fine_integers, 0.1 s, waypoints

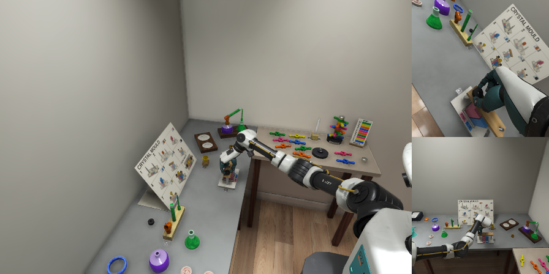R 488 -584 111, 0 1 -100, 90 43 0, 12, tips 15 28 124, 16 66 125, 6 44 73, -9 40 64, -21 39 59. Base. Camera 325 343 974, 24 -79 -56, -96 -27 -3
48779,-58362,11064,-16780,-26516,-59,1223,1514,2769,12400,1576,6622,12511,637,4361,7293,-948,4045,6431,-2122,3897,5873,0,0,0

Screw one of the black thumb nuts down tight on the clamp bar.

48712,-58371,10769,-16746,-26597,97,0,2064,6814,10353,2311,2574,10262,637,4361,6994,-998,4018,6156,-2046,3894,5635,31,-39,-1
